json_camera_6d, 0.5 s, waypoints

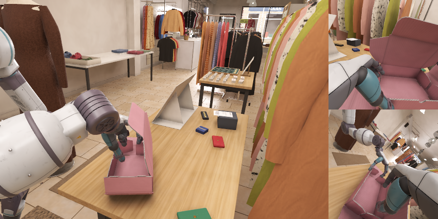R -143 135 702, 21 83 52, -6 -52 85, 32, tips 22 21 154, 22 94 155, 9 54 93. L -167 153 940, 23 92 -31, -96 16 -24, 92, tips 21 5 153, 30 -106 155, 6 -107 154. Base. Camera 581, 4 -92 -38
{"right": {"position": [-0.143, 0.135, 0.702], "rotation": [-0.977, 0.207, 0.056, -0.060, -0.517, 0.854], "gripper": 0.032, "thumb": [0.022, 0.021, 0.154], "index": [0.022, 0.094, 0.155], "middle": [0.009, 0.054, 0.093]}, "left": {"position": [-0.167, 0.153, 0.940], "rotation": [0.175, -0.355, -0.918, -0.957, 0.160, -0.244], "gripper": 0.092, "thumb": [0.021, 0.005, 0.153], "index": [0.030, -0.106, 0.155], "middle": [0.006, -0.107, 0.154]}, "base": [0.000, 0.000, 0.000]}

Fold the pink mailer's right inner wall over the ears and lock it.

{"right": {"position": [-0.129, 0.183, 0.598], "rotation": [-0.978, 0.208, 0.003, -0.153, -0.731, 0.665], "gripper": 0.032, "thumb": [0.022, 0.021, 0.154], "index": [0.022, 0.093, 0.155], "middle": [0.009, 0.054, 0.093]}, "left": {"position": [-0.167, 0.154, 0.940], "rotation": [0.177, -0.355, -0.918, -0.957, 0.157, -0.245], "gripper": 0.090, "thumb": [0.021, 0.005, 0.154], "index": [0.030, -0.106, 0.155], "middle": [0.006, -0.107, 0.154]}, "base": [0.000, 0.000, 0.000]}
